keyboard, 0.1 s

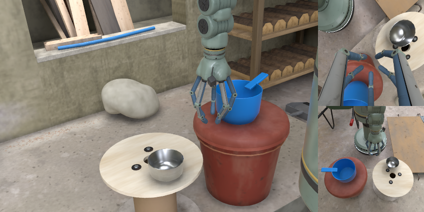R 127 499 908, -2 100 6, -41 -6 91, 45, tips 0 -28 191, 28 -9 191, 17 23 191, -17 23 191, -28 -9 192. Camera 969, -3 45 89, 100 7 0

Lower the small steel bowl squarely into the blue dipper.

> a16 f5 s15 e3
